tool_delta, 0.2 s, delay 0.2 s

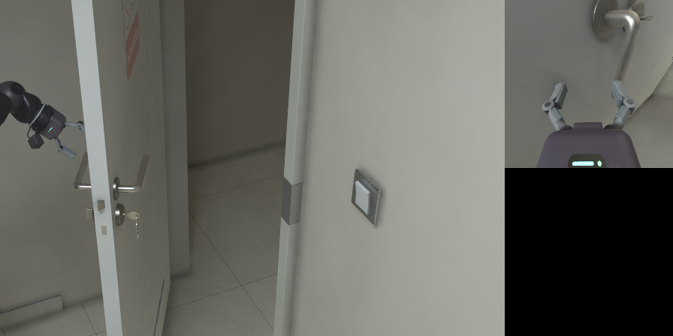R -369 1040 1569, 79 62 -4, -62 79 -3, 64. Camera 2200, 2 57 82, 100 -3 0

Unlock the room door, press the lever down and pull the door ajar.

R502471477498500500500
